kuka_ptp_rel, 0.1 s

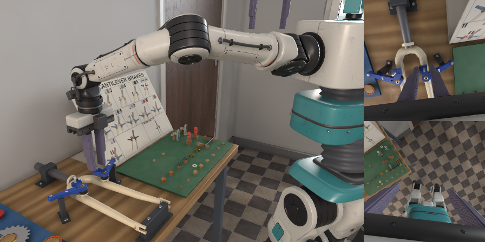R joints 150 -8 -115 61 -24 98 -120, 366 73 470, 0 0 -100, 0 -100 0, 128. L joints 51 108 -81 69 112 -68 -2, 191 745 97, 0 0 -100, 64 -76 0, 27. Torso joints 386. Base. Camera -550 754 513, 87 -32 -37, -34 -94 1

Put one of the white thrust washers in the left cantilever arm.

R: PTP_REL {A1 -0.01, A2 0.01, A3 -0.01, A4 0.09, A5 -0.01, A6 -0.08, A7 0.02}
L: PTP_REL {A1 2.88, A2 1.25, A3 -0.73, A4 3.14, A5 -2.12, A6 -0.99, A7 2.81}
